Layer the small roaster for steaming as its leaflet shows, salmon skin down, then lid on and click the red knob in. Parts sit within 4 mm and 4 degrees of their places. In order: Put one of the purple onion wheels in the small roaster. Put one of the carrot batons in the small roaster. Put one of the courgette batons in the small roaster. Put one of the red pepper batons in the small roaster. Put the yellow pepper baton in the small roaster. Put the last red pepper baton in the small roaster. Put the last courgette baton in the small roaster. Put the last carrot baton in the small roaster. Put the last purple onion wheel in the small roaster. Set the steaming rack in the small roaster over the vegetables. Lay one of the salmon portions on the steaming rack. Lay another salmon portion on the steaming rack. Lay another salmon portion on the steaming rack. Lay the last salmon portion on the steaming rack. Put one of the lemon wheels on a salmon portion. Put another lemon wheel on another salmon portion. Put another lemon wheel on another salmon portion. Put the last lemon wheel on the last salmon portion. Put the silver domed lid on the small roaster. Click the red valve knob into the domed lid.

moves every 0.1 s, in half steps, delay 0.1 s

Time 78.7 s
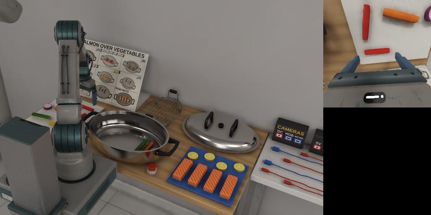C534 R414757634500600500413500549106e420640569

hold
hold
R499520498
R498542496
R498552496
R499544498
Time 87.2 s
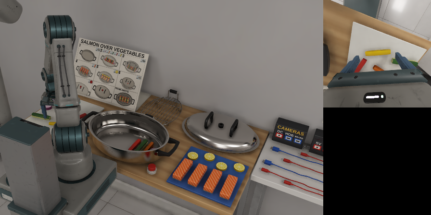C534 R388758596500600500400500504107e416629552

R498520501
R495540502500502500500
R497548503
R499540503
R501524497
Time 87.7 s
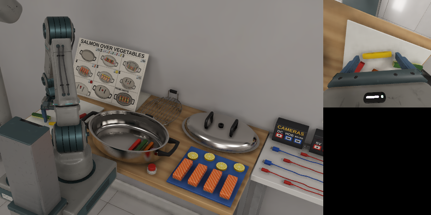C534 R387765597500600499400500505107e414632557

hold
hold
R501500502501500502477
hold
R500500500
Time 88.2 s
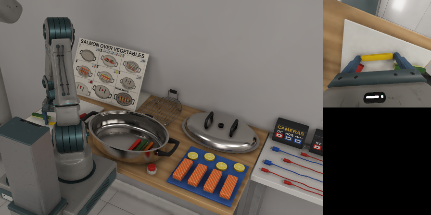C534 R387767597499600500400499505089e413633559

hold
hold
hold
R500478500
R502452499
R515424495500492500500
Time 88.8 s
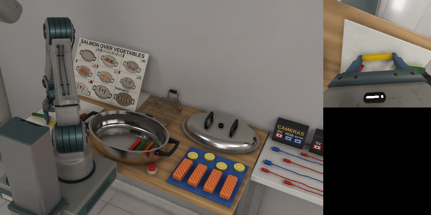C534 R387766597499600500400499505087e414633558

R533412489500482500500
R563418478498472501500
R587436469498464501500
R602458464498460501500
R608472462500458500500
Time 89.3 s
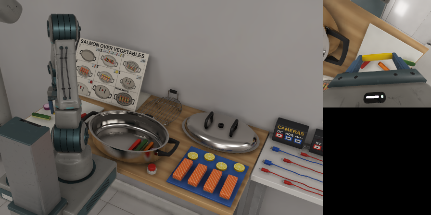C534 R399747593499600500401499487087e424623540

R609482459500458500500
R609486459500458500500
R608490462499458498500
R609494463499458498500
R608498462500458500500
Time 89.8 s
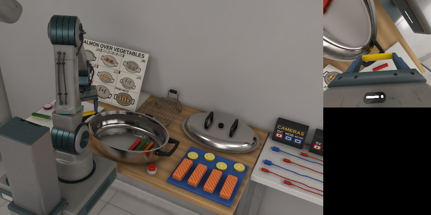C534 R426742584499600500412499452087e429619524

R610498461500458500500
R611500460500458500500
R611500460499458498500
R610504461499460498500
R604506463499462498500
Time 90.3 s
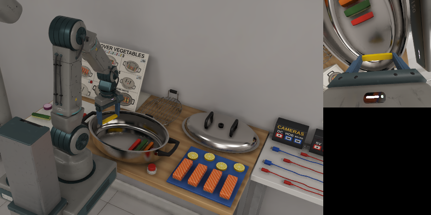C534 R455742574499600499435499424087e432618520

R585510470500470500500
R561512479500478500500
R533510489499488498500
R513504499499494498500
hold
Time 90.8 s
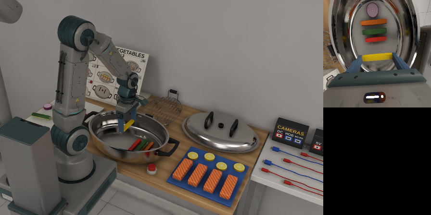C534 R473744568499600499454499411087e439619522

hold
hold
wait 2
R499520498
R499544498502502499500
R499572498
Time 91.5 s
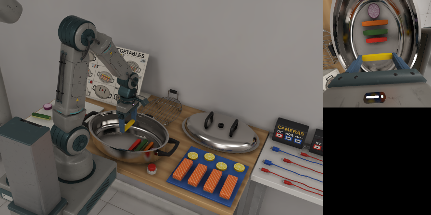C534 R474745568500600499455499411087e439620523

R500584500
R499584498
R500570500
R499548498
R500530500500500500513
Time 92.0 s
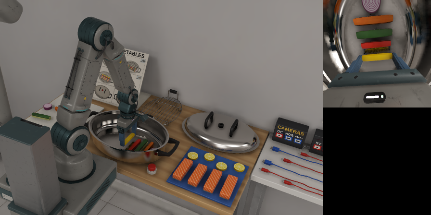C534 R474764568500600499454499411087e452626538

R500516500
hold
hold
hold
hold
